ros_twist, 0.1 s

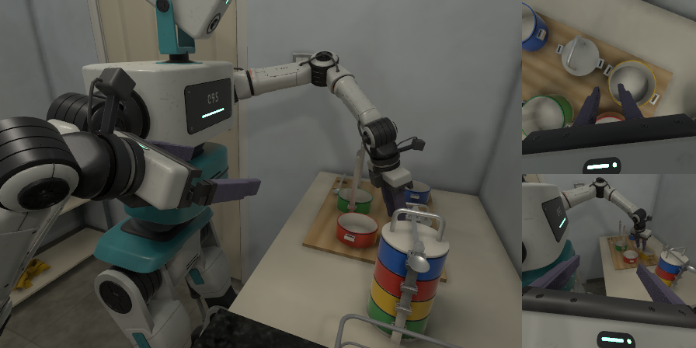R 267 -212 329, 16 93 -33, 95 -23 -18, 128. L 590 212 81, 32 20 -93, 51 -86 -1, 40. Base. Camera 484 -606 507, -32 87 -38, 94 35 1

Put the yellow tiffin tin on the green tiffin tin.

right_twist: {linear: {x: 0.000, y: 0.000, z: 0.000}, angular: {x: 0.00, y: 0.00, z: 0.00}}
right_gripper: {position: 0.128}
left_twist: {linear: {x: 0.034, y: 0.021, z: -0.096}, angular: {x: 0.00, y: 0.00, z: 0.00}}
left_gripper: {position: 0.040}
cmd_vel: {linear: {x: 0.000, y: 0.000}, angular: {z: 0.00}}
